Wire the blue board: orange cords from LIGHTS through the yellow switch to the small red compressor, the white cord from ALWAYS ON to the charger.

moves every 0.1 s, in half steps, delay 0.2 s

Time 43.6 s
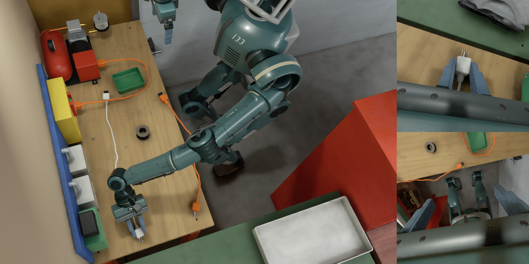C564 R489735455500600500465500594110e490694528 L475834315530571436410500457025e525764368

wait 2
L499486501
L499468504
L497448509500502500500
L496434513
L494418519500504500500
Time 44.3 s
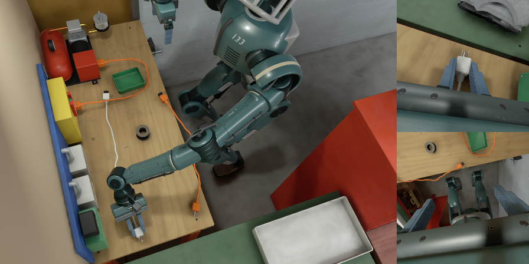C564 R489735454500600500465500594110e490694528 L475831315530571436409500458024e525761367

L492406523500504500500
L490400531500506500500
L486400542501506499500
L483402550500508497500
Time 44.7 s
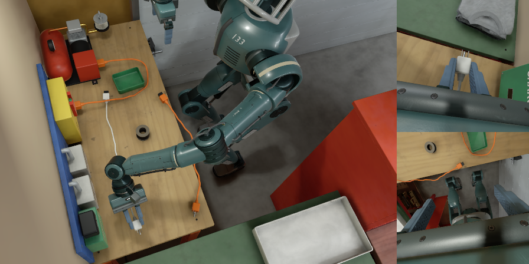C564 R489735455500600500465500594110e490694528 L474814319528570435408499460024e529750362

L482406554499510499500
L481408559500510500500
L482410560500510500500e501444517
L489410561500512500500
